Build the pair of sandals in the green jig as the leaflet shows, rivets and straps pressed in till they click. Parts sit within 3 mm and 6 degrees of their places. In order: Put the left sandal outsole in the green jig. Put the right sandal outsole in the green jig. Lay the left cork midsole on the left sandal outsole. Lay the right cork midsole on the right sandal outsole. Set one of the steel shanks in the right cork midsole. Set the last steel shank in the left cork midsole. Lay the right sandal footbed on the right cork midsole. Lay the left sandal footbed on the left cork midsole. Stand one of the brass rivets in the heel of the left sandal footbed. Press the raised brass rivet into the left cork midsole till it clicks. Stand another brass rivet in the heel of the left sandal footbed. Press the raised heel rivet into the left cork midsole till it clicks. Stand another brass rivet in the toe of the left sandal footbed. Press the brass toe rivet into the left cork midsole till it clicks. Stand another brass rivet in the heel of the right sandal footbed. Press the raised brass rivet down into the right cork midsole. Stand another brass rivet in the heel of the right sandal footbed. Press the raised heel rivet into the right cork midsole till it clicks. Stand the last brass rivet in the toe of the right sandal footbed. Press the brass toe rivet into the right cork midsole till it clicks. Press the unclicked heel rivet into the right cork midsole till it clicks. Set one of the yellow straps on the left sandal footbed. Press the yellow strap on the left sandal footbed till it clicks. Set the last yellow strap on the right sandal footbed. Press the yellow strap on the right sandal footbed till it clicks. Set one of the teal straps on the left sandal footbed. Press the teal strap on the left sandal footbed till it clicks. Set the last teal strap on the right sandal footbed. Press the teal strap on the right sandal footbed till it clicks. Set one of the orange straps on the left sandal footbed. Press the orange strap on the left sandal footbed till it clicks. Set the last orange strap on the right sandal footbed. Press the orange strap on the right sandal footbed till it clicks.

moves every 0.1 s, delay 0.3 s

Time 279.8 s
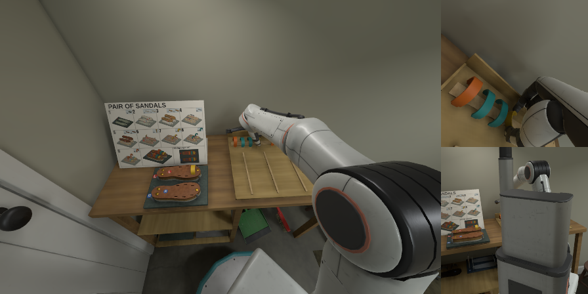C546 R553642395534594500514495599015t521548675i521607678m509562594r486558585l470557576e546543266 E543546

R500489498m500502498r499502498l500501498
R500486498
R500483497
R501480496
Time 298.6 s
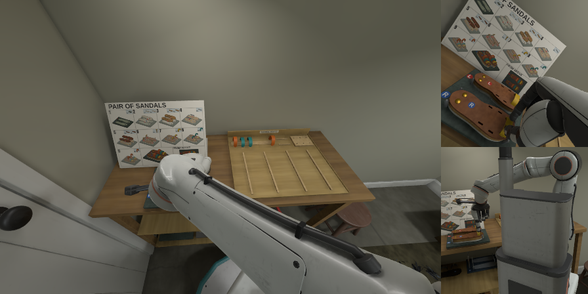C546 R475628321500600501494499600002t522550676i522583678m509562605r486557594l470555585e557534222 E543546

R501507499
R501508499
R501512499
R501515499t500503499i500496499r500500499
R502519498t501506499i501494499m500500497r500500497l500500498
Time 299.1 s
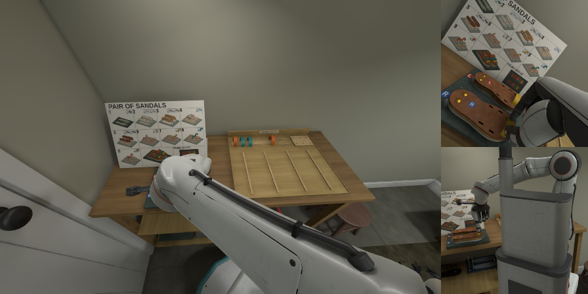C546 R475629321500600502494498600002t521550676i523583678m509562605r486557594l470555585e557534222 E543546

R502521498m500500496r500500496l500501497
R502521498m500500495r500500496l501501497
R502520498r500501497l501501498
R502511498l501500498
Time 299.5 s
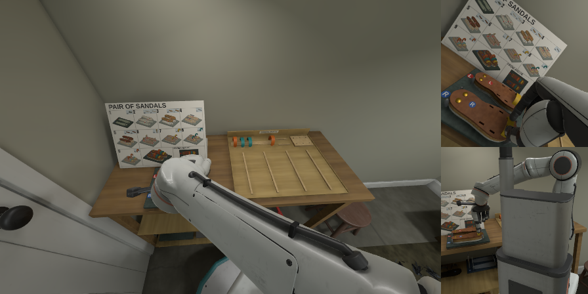C546 R474630321499600503494497600002t521549676i522583678m509562605r486557593l470555584e556534223 E543546

R502502499
R502497499i501494498m500500498r500500499l500500499
R501494499r500500498l500500499
R501494499t500504499i500495498m500500497l500501498
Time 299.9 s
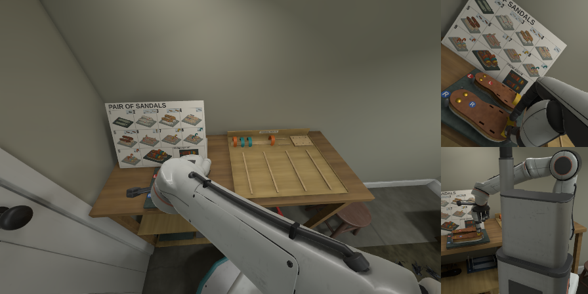C546 R475629321499600502494498600001t521550676i523583678m509562600r486558589l470557580e557534223 E543546

Rt499496501i499505501m500498506r500498504l501498504
Rm500498506l501498504
R501499500
R501499501t500495501i499505501m500501502r500501502l500500502
